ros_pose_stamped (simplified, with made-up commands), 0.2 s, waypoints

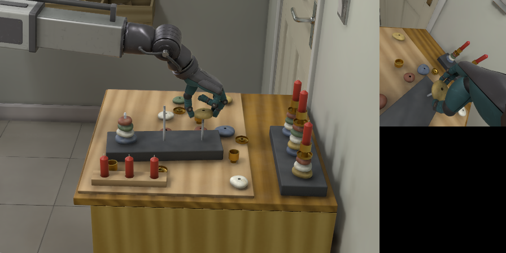R 796 -56 925, -4 1 -100, 98 17 -4, 46, tips 15 15 122, 24 76 123, 6 76 123, -8 29 64, -17 31 57. Base. Camera 572 -1483 1667, 12 87 -48, 99 -12 3
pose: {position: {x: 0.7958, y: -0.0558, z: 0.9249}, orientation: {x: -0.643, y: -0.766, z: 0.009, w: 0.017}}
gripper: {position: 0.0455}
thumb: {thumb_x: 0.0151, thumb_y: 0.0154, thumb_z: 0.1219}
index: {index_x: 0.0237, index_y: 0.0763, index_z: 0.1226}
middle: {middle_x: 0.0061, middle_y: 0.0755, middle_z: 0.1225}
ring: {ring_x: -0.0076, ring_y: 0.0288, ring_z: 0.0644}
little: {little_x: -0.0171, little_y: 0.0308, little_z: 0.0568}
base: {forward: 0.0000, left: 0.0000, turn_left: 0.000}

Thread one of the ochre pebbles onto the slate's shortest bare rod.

pose: {position: {x: 0.7952, y: -0.0554, z: 0.9190}, orientation: {x: -0.643, y: -0.766, z: 0.009, w: 0.017}}
gripper: {position: 0.0311}
thumb: {thumb_x: 0.0163, thumb_y: 0.0311, thumb_z: 0.1189}
index: {index_x: 0.0228, index_y: 0.0685, index_z: 0.1219}
middle: {middle_x: 0.0061, middle_y: 0.0671, middle_z: 0.1206}
ring: {ring_x: -0.0079, ring_y: 0.0280, ring_z: 0.0644}
little: {little_x: -0.0167, little_y: 0.0309, little_z: 0.0574}
base: {forward: -0.0002, left: -0.0001, turn_left: 0.000}
